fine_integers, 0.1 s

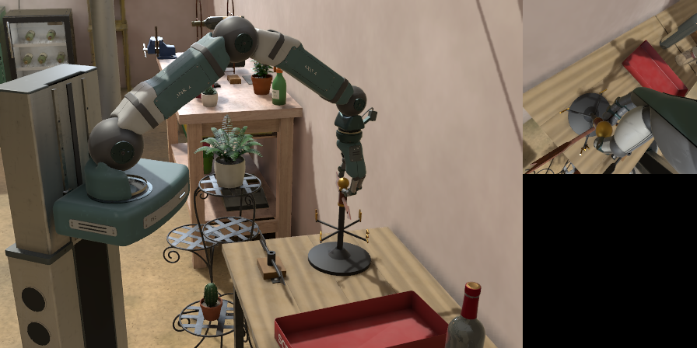R 459 456 240, -40 45 -80, 53 -60 -60, 33, tips 15 23 124, 24 71 126, 7 71 125. Base. Camera 776 -1085 897, -31 87 -38, 94 34 0
45881,45563,23972,-23583,-8940,3015,3323,1546,2279,12436,2420,7117,12565,655,7087,12524,0,0,0

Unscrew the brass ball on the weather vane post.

45734,45533,23967,-24854,-2522,864,3329,1554,2266,12437,2413,7094,12566,651,7078,12523,17,0,1
